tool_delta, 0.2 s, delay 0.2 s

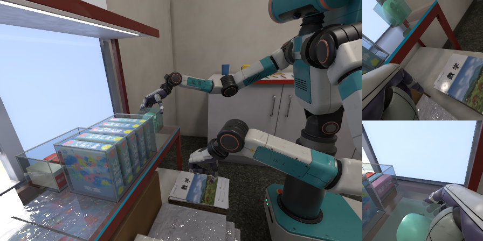R -163 237 774, -9 74 -67, -98 7 21, 92, tips 15 -10 121, 21 99 120, 4 95 123, -13 95 120, -28 92 103. L 62 388 476, 0 100 0, 75 0 -66, 34, tips 15 -11 122, 15 -84 123, 6 -36 87, -9 -32 79, -18 -33 70. Camera 635, -2 35 94, 100 4 0

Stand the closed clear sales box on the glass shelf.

R498501502499500500485t499518501i499484503m501484499r501491501l500500500 L500500500t500500500i500500500m500500499r500500499l500500501
